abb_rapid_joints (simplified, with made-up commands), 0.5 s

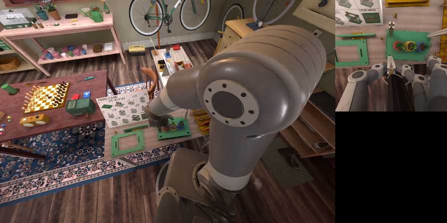R joints -54 14 4 137 -27 26 134, 298 317 250, 18 6 -98, 42 -91 2, 12, tips 0 -19 174, 30 94 176, 0 16 176, -30 106 172. Torso joints 892. Base. Head 16 58. Camera 4 174 946, 50 15 -85, 28 -96 0
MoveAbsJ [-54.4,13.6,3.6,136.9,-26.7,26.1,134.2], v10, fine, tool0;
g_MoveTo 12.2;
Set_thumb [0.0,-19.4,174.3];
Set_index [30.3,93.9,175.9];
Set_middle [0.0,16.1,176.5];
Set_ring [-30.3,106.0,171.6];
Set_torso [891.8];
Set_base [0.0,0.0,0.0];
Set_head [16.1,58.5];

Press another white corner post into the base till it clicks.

MoveAbsJ [-62.6,24.0,-4.1,138.2,-31.0,12.8,148.2], v150, fine, tool0;
g_MoveTo 0.0;
Set_thumb [0.0,3.0,164.5];
Set_index [30.3,94.0,175.8];
Set_middle [0.0,-17.1,158.5];
Set_ring [-30.3,108.0,170.6];
Set_head [16.0,58.5];
